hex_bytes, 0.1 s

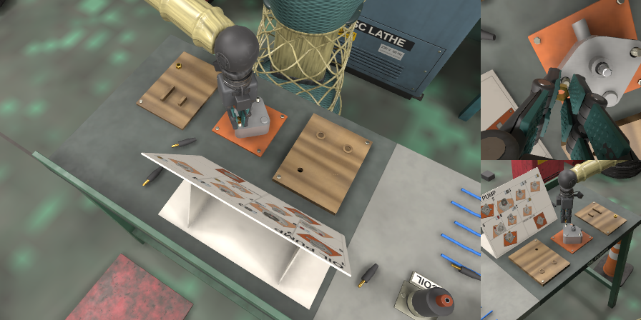R -5 721 485, 0 100 0, 96 0 29, 13. Camera 824, 0 89 45, 100 0 0

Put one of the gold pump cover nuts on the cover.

80E81C826800800800FFF
